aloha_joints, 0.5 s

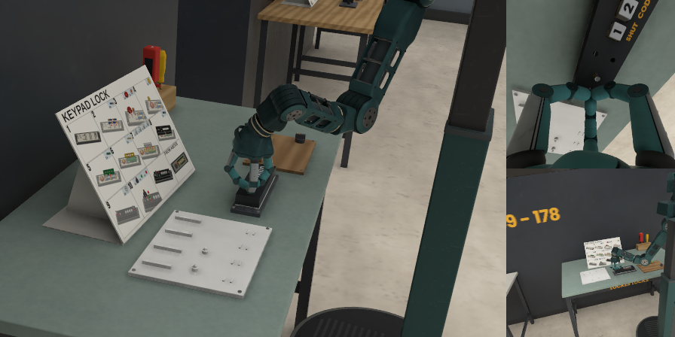R joints -64 22 90 -37 -94 -121, 333 369 54, 0 0 -100, -100 6 0, 3, tips 0 -10 136, 9 5 136, -9 5 136. Torso joints 725. Base. Camera -101 1746 744, 27 -87 -40, -94 -33 9
[-1.119, 0.386, 1.578, -0.643, -1.641, -2.115, 0.02, 0.000, -0.010, 0.136, 0.009, 0.005, 0.136, -0.009, 0.005, 0.136, 0.725, 0.000, 0.000, 0.000]

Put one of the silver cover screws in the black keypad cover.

[-1.119, 0.379, 1.554, -0.642, -1.615, -2.096, 0.00, 0.000, -0.007, 0.134, 0.005, 0.002, 0.133, -0.005, 0.002, 0.133, 0.725, 0.000, 0.000, 0.000]
